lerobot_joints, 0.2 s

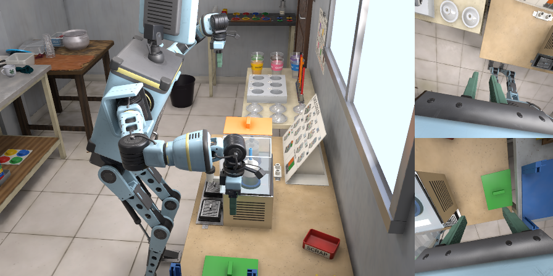R joints 123 77 -95 84 92 -94 7, 466 -560 257, -1 0 -100, 1 -100 0, 80. L joints 142 70 -82 125 120 -111 62, 333 318 419, 0 0 -100, 0 -100 0, 25. Torso joints 435. Base. Camera 540 -1616 1109, -13 86 -50, 99 13 -3
{"right_j1.pos": 122.9, "right_j2.pos": 76.8, "right_j3.pos": -95.5, "right_j4.pos": 84.3, "right_j5.pos": 91.7, "right_j6.pos": -94.3, "right_j7.pos": 7.0, "right_grip.pos": 73, "left_j1.pos": 142.3, "left_j2.pos": 69.8, "left_j3.pos": -82.3, "left_j4.pos": 125.4, "left_j5.pos": 119.8, "left_j6.pos": -111.3, "left_j7.pos": 61.8, "left_grip.pos": 23, "t1.pos": 434.6, "forward.pos": 0.0, "left.pos": 0.0, "turn_left.pos": 0.0}

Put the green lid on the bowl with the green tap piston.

{"right_j1.pos": 117.4, "right_j2.pos": 77.6, "right_j3.pos": -96.7, "right_j4.pos": 81.4, "right_j5.pos": 91.1, "right_j6.pos": -87.5, "right_j7.pos": 3.4, "right_grip.pos": 73, "left_j1.pos": 142.3, "left_j2.pos": 69.7, "left_j3.pos": -82.3, "left_j4.pos": 125.4, "left_j5.pos": 119.8, "left_j6.pos": -111.3, "left_j7.pos": 61.9, "left_grip.pos": 23, "t1.pos": 434.6, "forward.pos": -0.1, "left.pos": 0.2, "turn_left.pos": 0.0}
